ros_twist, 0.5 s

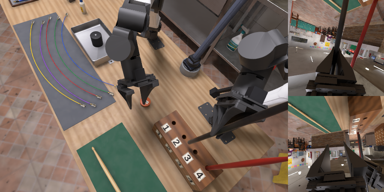R 397 134 1010, 11 76 -64, -99 7 -9, 45. L 278 329 1097, 76 51 -40, -58 81 -9, 13. Camera 509 314 1471, -28 -37 -88, -87 48 8

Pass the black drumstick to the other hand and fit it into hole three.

right_twist: {linear: {x: 0.000, y: 0.000, z: 0.000}, angular: {x: 0.00, y: 0.00, z: 0.00}}
right_gripper: {position: 0.044}
left_twist: {linear: {x: -0.013, y: 0.020, z: -0.027}, angular: {x: 0.12, y: 0.07, z: 0.02}}
left_gripper: {position: 0.008}
